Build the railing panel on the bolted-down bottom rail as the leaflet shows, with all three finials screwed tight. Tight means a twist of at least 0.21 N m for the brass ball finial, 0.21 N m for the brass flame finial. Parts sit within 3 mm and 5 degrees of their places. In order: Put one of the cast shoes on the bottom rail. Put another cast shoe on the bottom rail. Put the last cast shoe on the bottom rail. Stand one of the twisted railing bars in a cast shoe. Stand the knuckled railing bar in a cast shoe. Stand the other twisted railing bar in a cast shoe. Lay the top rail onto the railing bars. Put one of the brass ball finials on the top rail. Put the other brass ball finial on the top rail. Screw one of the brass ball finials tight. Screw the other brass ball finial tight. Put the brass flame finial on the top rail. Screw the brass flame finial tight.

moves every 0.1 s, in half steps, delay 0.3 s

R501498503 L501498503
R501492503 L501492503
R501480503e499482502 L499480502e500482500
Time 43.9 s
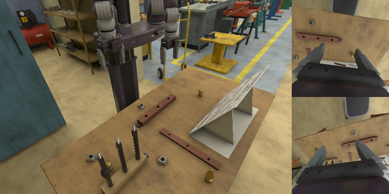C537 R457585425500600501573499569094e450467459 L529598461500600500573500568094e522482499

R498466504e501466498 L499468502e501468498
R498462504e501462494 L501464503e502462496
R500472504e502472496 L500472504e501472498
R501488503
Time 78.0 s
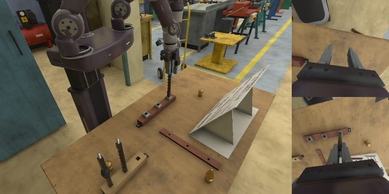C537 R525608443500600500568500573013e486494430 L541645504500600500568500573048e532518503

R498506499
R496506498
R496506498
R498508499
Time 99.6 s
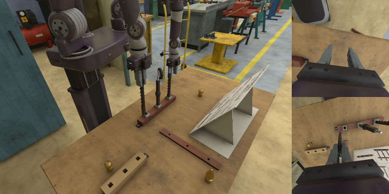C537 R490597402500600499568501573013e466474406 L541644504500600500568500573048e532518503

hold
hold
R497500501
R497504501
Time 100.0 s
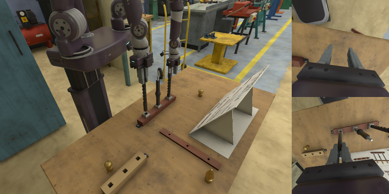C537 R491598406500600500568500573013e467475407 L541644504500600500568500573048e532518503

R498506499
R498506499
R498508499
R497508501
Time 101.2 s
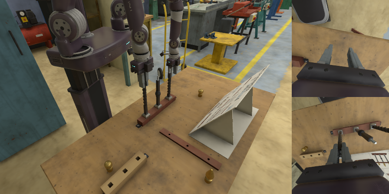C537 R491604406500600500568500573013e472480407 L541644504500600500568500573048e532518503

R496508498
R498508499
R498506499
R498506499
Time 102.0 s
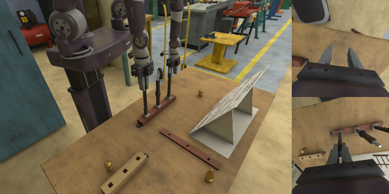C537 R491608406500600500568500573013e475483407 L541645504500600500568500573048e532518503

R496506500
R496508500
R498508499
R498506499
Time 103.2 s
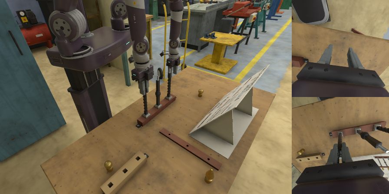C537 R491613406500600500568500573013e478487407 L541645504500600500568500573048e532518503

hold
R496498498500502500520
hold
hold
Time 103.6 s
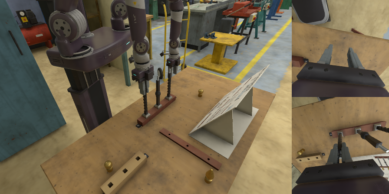C537 R491613406500600499568500573013e477487407 L541645504500600500568500573048e532518503

hold
R497490501
R497470501
R496448498
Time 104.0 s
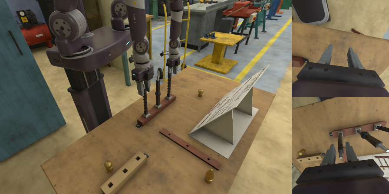C537 R491613406500600499569501573033e477487407 L541645504500600500568500573048e532518503

R496432498
R509440486500500500509
R535466463502502501500
R555502444502504501509
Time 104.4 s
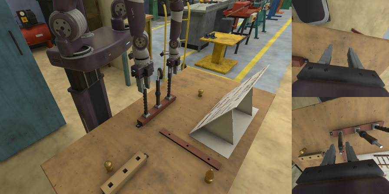C537 R491605406500600499569500573033e471479407 L541645504500600500568500573048e532518503

R559536435
R556560433500502500508
R551568434
R549570435
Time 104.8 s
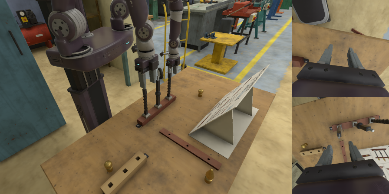C537 R500601398500600501570500572051e474481400 L540644504500600500568500573048e532518503

R546570435
R547570438
R551572440
R552572441497498496500
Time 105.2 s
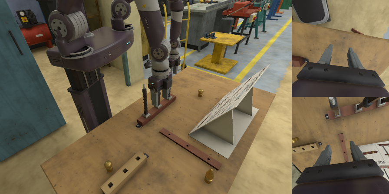C537 R512616384499600501570500571059e486497390 L541644504500600500568500573048e532518503

R556570442
R558568448
R558564457
R554556466
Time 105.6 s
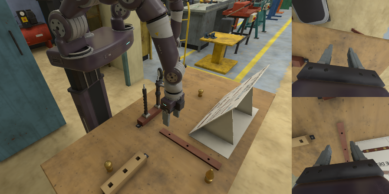C537 R523632371499600501570500572059e492516382 L541644504500600500568500573048e532518503

R542542476498498499500
R528524487
R513510495
hold
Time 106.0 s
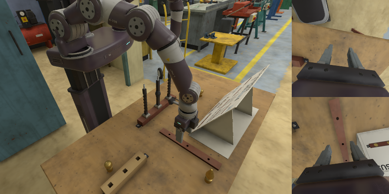C537 R536645362499600501569500572059e496535378 L541644504500600500568500573048e532518503

hold
hold
R496516500
R495534502499498497500
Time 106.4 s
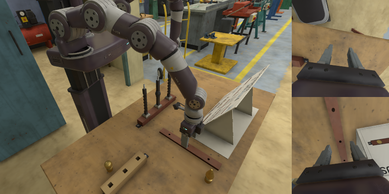C537 R538647361499600501569500572059e496538378 L541644504500600500568500573048e532518503

R496540500
R497536501500500500488
R497528501
R497520501
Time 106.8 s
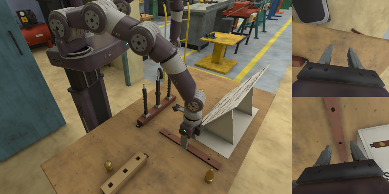C537 R538653361500600500568500573059e496543379 L541644504500600500568500573048e532518503

R498510499
hold
hold
R498498499501500498460
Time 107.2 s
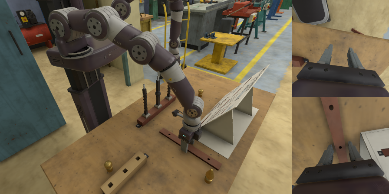C537 R538659361500600500569500573047e495549379 L541644504500600500568500573048e532518503

R498498499501500498460
R497498501500500500464
hold
R496494500
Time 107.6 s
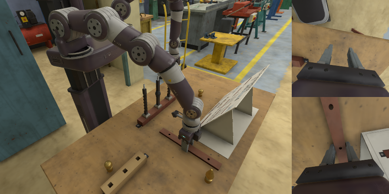C537 R538659361501600501568499573031e495549379 L541644504500600500568500573048e532518503

R487476500500504500500
R477452502500510500500
R469426514500514500500
R460408528500520500500
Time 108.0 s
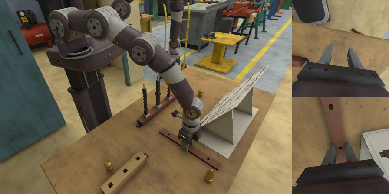C537 R537658361500600500569499572032e495546378 L541645504500600500568500573048e532518503

R462402539502536501500
R463406546502552501500
R465410550502562501500
R466412553502566501500
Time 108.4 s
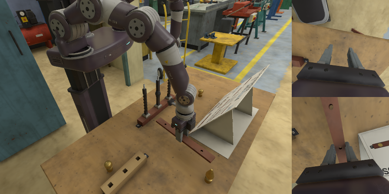C537 R529641366501600500582499558032e494524380 L541644504500600500568500573048e532518503

R465414554502564501500
R465416556502562501500
R464416558502560501500
R462418557503556499500
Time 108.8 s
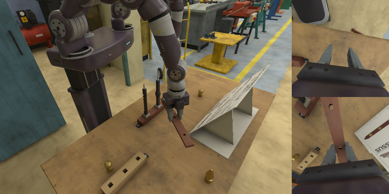C537 R522622377501600499599499512032e489504388 L541645504500600500568500573048e532518503

R458422560503552499500
R458424562502550501500
R454430565502546501500
R449438571502540501500
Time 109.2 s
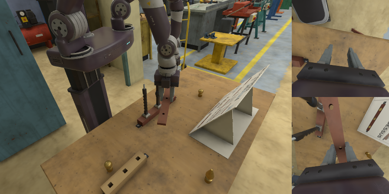C537 R514606390501600500595499468032e480487397 L541645504500600500568500573048e532518503

R444456575502528501500
R441472578502518501500
R437490581502514501500
R439504577502512501500
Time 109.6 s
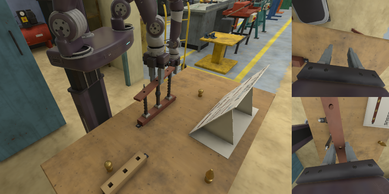C537 R503594405501600500580499441032e469475407 L541645504500600500568500573048e532518503

R450514565502508501500
R462516548502506501500
R476508526
R491498509500502500500
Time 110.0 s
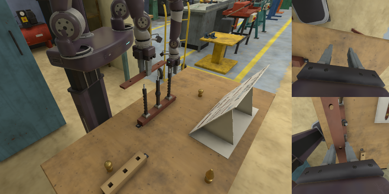C537 R491595422501600500574499433032e464474416 L541644504500600500568500573048e532518503

hold
hold
R525498499
R550502497
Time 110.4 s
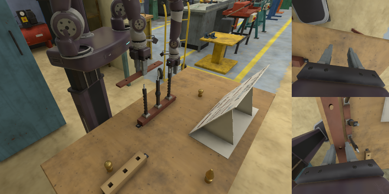C537 R489597425500600500573500432032e464474419 L541645504500600500568500573048e532518503

R553502496
R539502496
R521498499
hold
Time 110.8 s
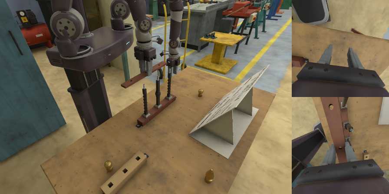C537 R497598425499600500573500432032e469477419 L541645504500600500568500573048e532518503

hold
hold
R498494499
R503494499
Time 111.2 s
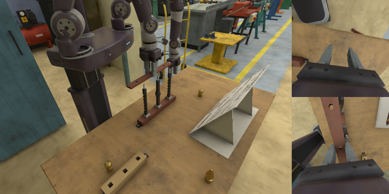C537 R500599425500600500573500432032e471478418 L541644504500600500568500573048e532518503

R507494499
R508496497
R507496499
R507494499
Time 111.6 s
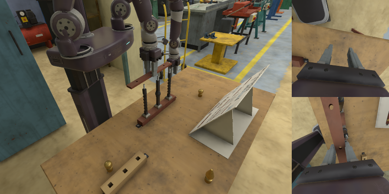C537 R501599425500600500573500432032e471478418 L541645504500600500568500573048e532518503

R507494499
R508494497
R508494497
R509496500
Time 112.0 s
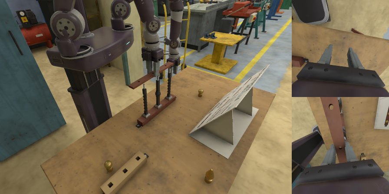C537 R503599425500600500573500432032e472479418 L541645504500600500568500573048e532518503

R509496500
R507494499
R507494499
R507494499
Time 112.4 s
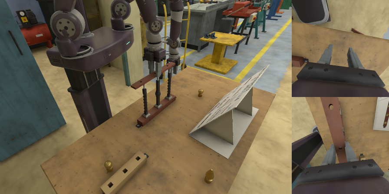C537 R506599424500600500573500432032e474480418 L541645504500600500568500573048e532518503

R507496499
R504498497
R499502497
R496504498
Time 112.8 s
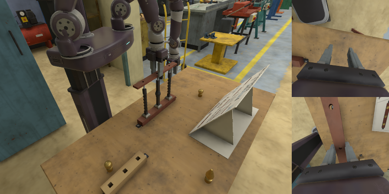C537 R508599424500600500573500432032e475481418 L541645504500600500568500573048e532518503

R496506500
R497506501
R498504499
R498504499
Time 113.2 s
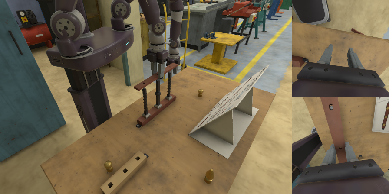C537 R508602424500600500573500432032e476482418 L541645504500600500568500573048e532518503

R498504499
R496504498
R496504498
R497504501
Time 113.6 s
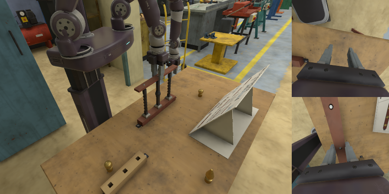C537 R509604424500600500573500432032e477484419 L541645504500600500568500573048e532518503

R497504501
R496506498
R496504498
hold
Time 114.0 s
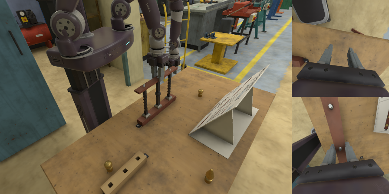C537 R509606424500600500573500432032e479486419 L541645504500600500568500573048e532518503

hold
hold
R498494499500500500500
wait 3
R496498498500500500516
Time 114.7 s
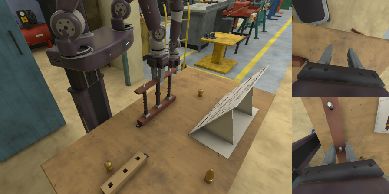C537 R508607424499600500573500432032e479486419 L541645504500600500568500573048e532518503

hold
hold
hold
L499498497500500500503
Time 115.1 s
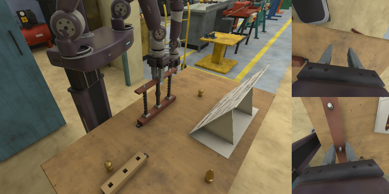C537 R508607424499600500573500432048e479486419 L541644504500600500568500573048e532518503

R498480499501500498500 L511494481500484500500
R496454498 L530490459500464500500
R489446486501488498503 L541486446500454500500
R482450472500470500500 L540486444503452499500
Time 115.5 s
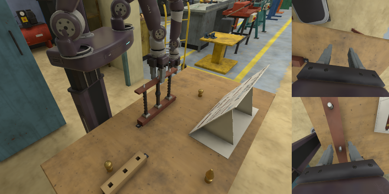C537 R509605424500600500573500432048e478485419 L542644503500600500565500576051e534518501

R477456460500460500504 L538488443500450500503
R467470443500450500500 L545488433498444499500
R457488422497436501500 L556486423498436499500
R450504410497430501500 L563484417500430500500
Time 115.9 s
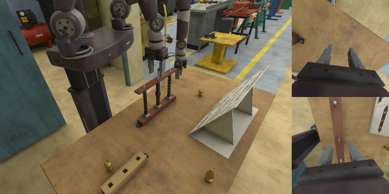C537 R506595419501600501585499447052e470476414 L552642491500600501533500595054e538516490

R449516407497430501500 L564488415500428500500
R452528409497434501500 L564494415498430499500
R451538413497436501503 L563500417499430497500
R451546417497436501500 L555506431499440497500
